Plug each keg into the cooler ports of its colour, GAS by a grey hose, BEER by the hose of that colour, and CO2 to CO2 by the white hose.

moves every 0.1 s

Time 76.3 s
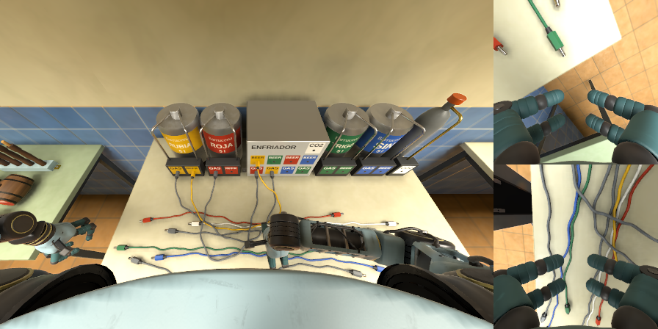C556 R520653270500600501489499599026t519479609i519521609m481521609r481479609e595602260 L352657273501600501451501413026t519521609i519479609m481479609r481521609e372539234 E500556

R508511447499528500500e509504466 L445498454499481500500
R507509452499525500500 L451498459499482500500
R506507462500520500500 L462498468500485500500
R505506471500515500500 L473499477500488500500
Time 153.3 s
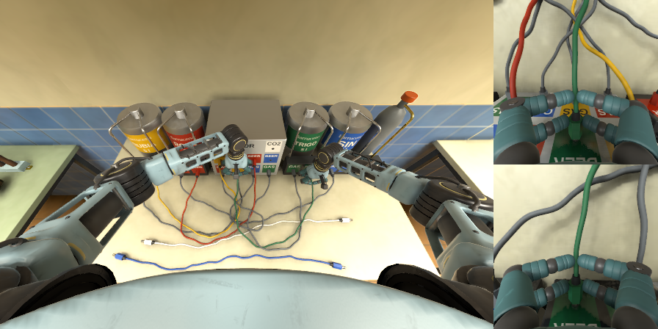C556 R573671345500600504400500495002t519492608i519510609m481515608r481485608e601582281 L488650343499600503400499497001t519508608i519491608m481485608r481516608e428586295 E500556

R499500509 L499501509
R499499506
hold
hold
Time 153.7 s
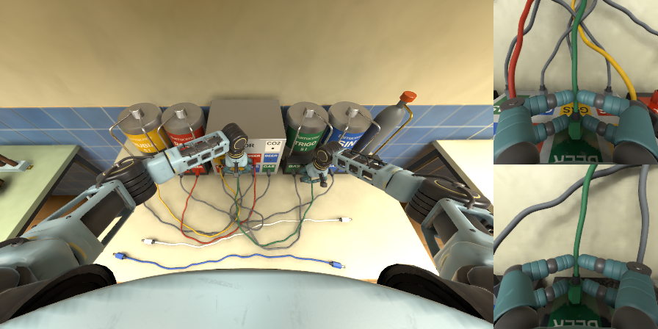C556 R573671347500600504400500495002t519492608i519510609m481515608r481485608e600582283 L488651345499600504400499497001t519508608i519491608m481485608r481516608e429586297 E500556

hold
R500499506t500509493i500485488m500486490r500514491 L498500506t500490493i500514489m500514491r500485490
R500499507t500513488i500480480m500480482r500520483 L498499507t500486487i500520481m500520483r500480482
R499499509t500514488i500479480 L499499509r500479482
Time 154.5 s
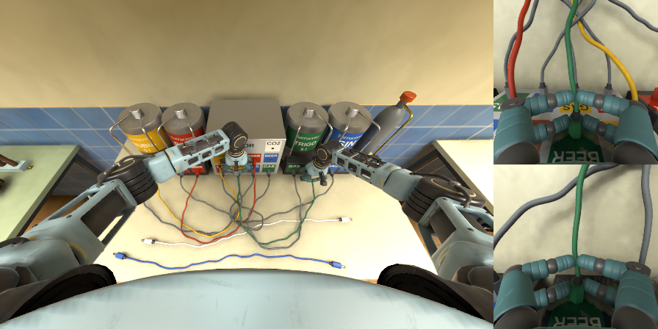C556 R573671349500600504400500495000t519492608i519509608m481516609r481488605e598583284 L488650347499600504400499497000t519508608i519491608m481486607r481515608e430585298 E500556

hold
R498499508 L499501507
R498499504 L499501503
R498499503 L499501502
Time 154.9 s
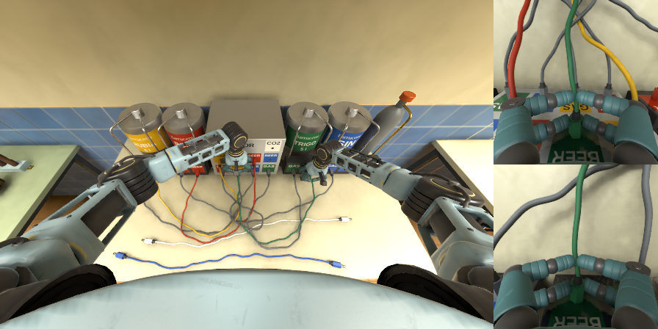C556 R573671348500600504400500495000t519492608i519509608m481516609r481488605e598582284 L488650347499600504400499497000t519508608i519491608m481486607r481515608e430585297 E500556

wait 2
L498500503
hold
Rt500513489 Lt500487488
Rt500508493i500486487m500484486r500511493 Lt500492492i500513488m500514489r500485488
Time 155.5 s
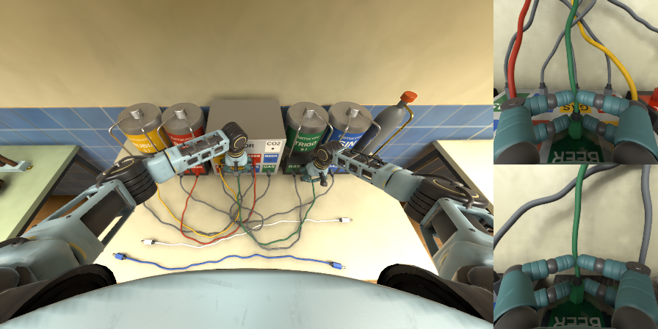C556 R573671347500600504400500495000t519492608i519509608m481515609r481488605e599582282 L488650346499600504400499497000t519508608i519491608m481486607r481515608e429585296 E500556

R498499503t500496498i500500496m500495495r500500501 Lt500504498i500500497m500503497r500496496
R498499504t500488501i500511500m500504500r500492504 Lt500512501i500489501m500494501r500505501
Rt500487502i500513501m500506500r500490504 Lt500513502i500487502m500492502r500506502
Rt500488503i500514502m500506500r500490504 Lt500512502i500486503m500492502r500506502
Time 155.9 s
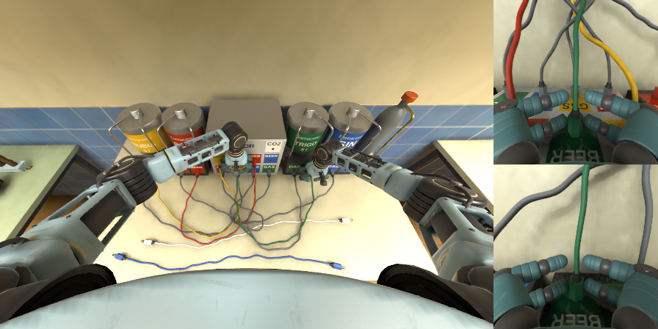C556 R573671347500600504400500495020t519481608i519518608m481519609r481481608e599582281 L488650346499600503400499497020t519519609i519483608m481481609r481519609e430585295 E500556

R499499499t500495501i500507501r500495502 L499500498t500505501i500493501r500504501
R499498495t500499500i500502500m500501500 Lt500501500i500498500m500499500r500501500
Ri500499500r500501499
L499499496i500501500
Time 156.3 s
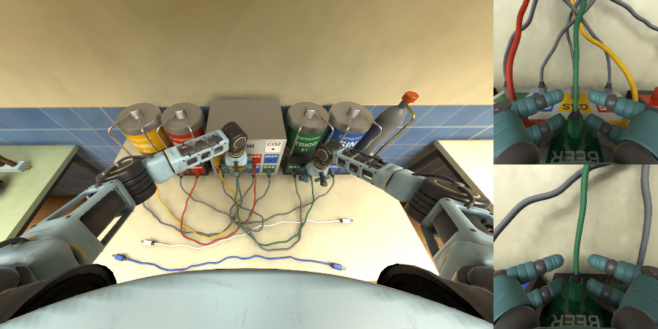C556 R573671347500600504400500495027t519478609i519522609m481521609r481478609e599582281 L488650345499600503400499497027t519522609i519478609m481478609r481521609e429585295 E500556

R500498498 L499498497
R499493497r500501500e504493500 L499490495
R499485494 L497479491500499500500
R497476487500503500500 L487472480500494499500
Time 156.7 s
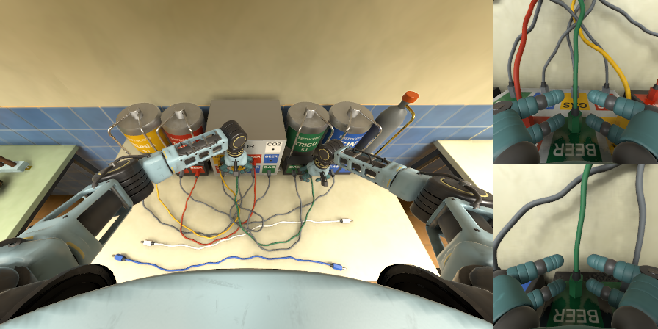C556 R573668345500600504400500495026t519479609i519521609m481521609r481479609e601580280 L487646343499600503400500496026t519522609i519479609m481478609r481521609e427585294 E500556

R493472480500508500500 L474471468500488499500
R488475472500514500500 L457479459500483499500
R483481467499520501500 L443489455499480500500e440499472
R480488463499523501500 L433499457498480500500
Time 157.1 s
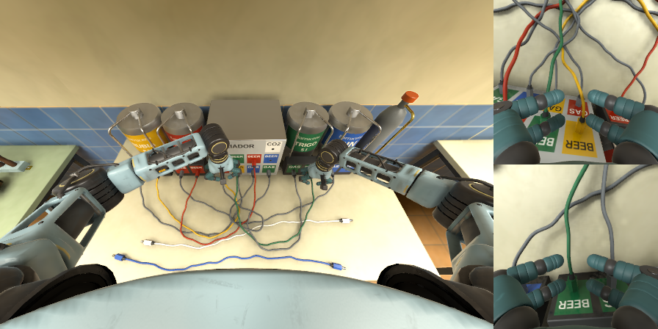C556 R569660336500600504401500512026t519479609i519521609m481521609r481479609e608576276 L473640330500600504403501477026t519522609i519479609m481478609r481521609e411585289 E500556

R478492461499524501500 L429505461498481500500
R477495460499524501500 L427508464499483500500
R477496459499525501500 L426510465499484500500
R477497459499525501500 L426510465499485500500
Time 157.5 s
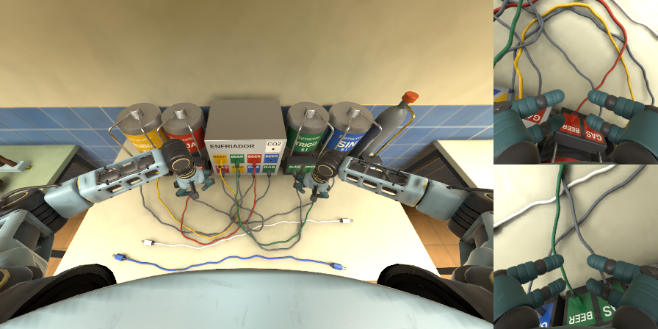C556 R561659323500600504409499540026t519479609i519521609m481521609r481479609e612576271 L449642318500600503409501458026t519522609i519479609m481478609r481521609e390581272 E500556

R476498458499525501500 L426510465498485500500
R476498458499524501500 L427509464499485500500
R477499458499524500500 L427509464499484500500
R477499458499524500500 L428509464499484500500
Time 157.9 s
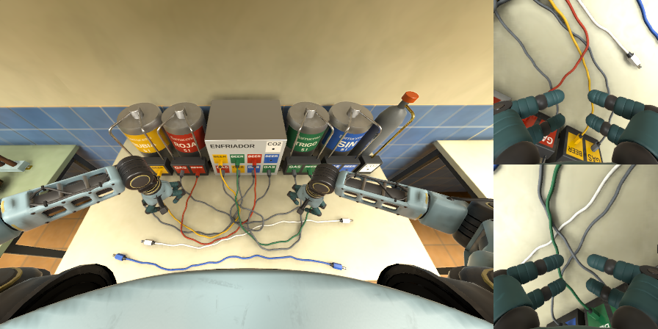C556 R553658309501600503424499565026t519479609i519521609m481521609r481479609e613578267 L423646306500600503419502442026t519522609i519479609m481478609r481521609e375567254 E500556

R477499458499525501500 L428509464499484500500
R476498458499525501500 L429508464499485500500
R476498458499525501500e497509495 L429508463499485501500
R476498457499524501500 L430508463499485501500
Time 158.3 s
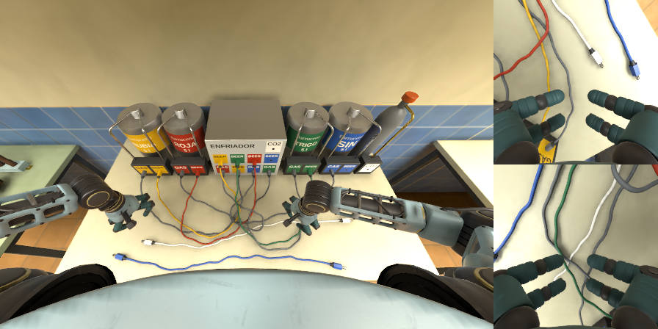C556 R545658295501600502447499585026t519479609i519521609m481521609r481479609e613581265 L399649294500600502431501428026t519522609i519479609m481478609r481521609e371549240 E500556

R477499457499524501500 L430508462499485500500e502464476
R477499457499524501500 L430508462500485500500
R477498457500525500500 L430508461500485500500
R477498457500525500500 L430508461499484500500
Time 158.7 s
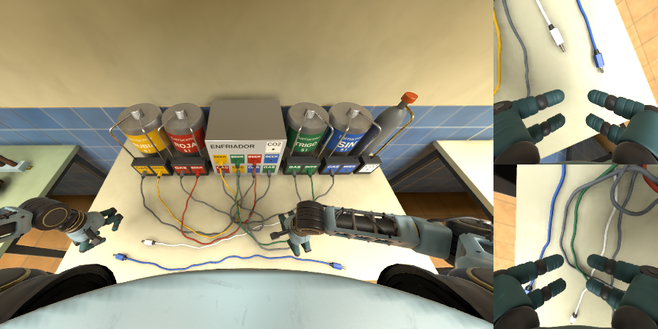C556 R537658280501600501473499596026t519479609i519521609m481521609r481479609e610587262 L375653281500600501445501416026t519522609i519479609m481478609r481521609e372538233 E500556

R477498457500525500500 L430508461499484500500
R477499457499525501500 L430508461499484500500
R477499457499524501500 L431508462500485501500
R479499460499522501500e484523488 L436507464500485501500
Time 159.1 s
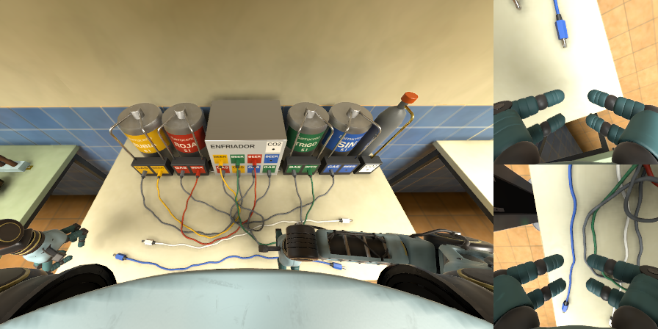C556 R530657267500600500499500600026t519479609i519521609m481521609r481479609e605595258 L353656269501600501460501408026t519522609i519479609m481478609r481521609e373537231 E500556

R481499464500520501500 L444505469500485501500
R486499472500516500500 L457504475499487500500
R490499479500512500500 L469502482499489500500
R495500488 L483501490
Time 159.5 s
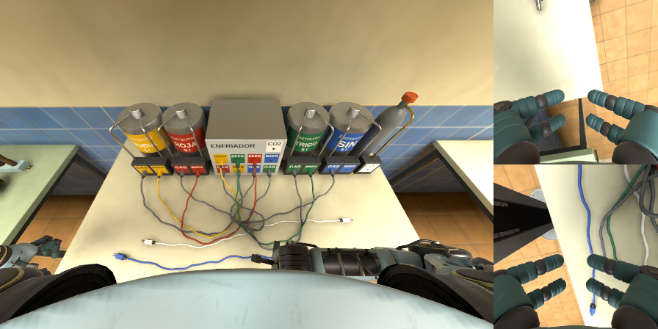C556 R524656256500600500521499598026t519479609i519521609m481521609r481479609e601601254 L335657259501600500477501403026t519522609i519479609m481478609r481521609e372541231 E500556

L493500495500497501500
hold
hold
hold
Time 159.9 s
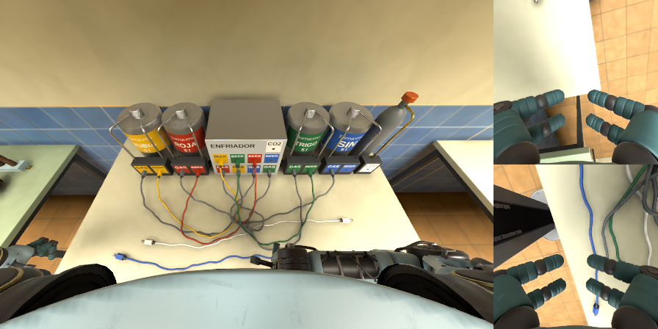C556 R524656255500600500522500598026t519479609i519521609m481521609r481479609e600602253 L334657258500600500478500403026t519522609i519479609m481478609r481521609e372541231 E500556

hold
hold
R502501500 L503499500
hold
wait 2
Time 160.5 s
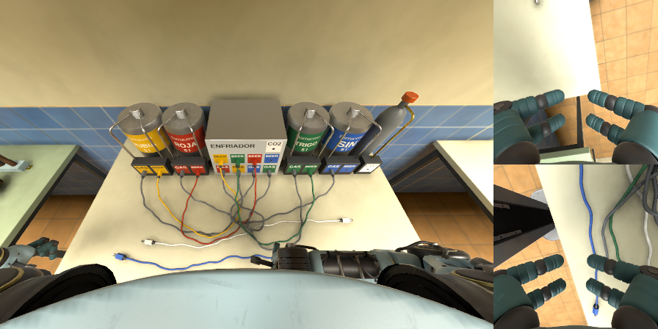C556 R524657255500600500522500598026t519479609i519521609m481521609r481479609e600601253 L335657259500600500478500403026t519522609i519479609m481478609r481521609e372541231 E500556

hold
hold
B501493500
B502481500
B503466500
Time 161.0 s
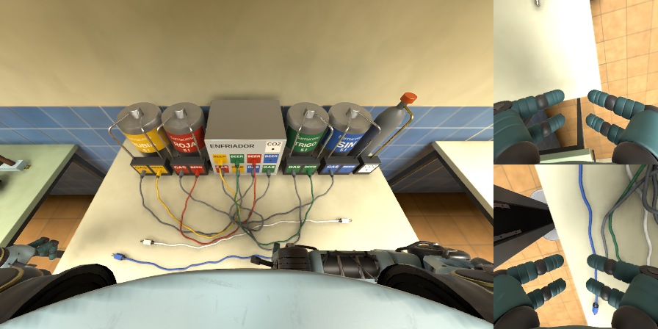C556 R525657256501600500522499598026t519479609i519521609m481521609r481479609e603601254 L336658259501600500478501403026t519522609i519479609m481478609r481521609e375541231 E500556

B504453500
B505443500
B506437500
B506437500
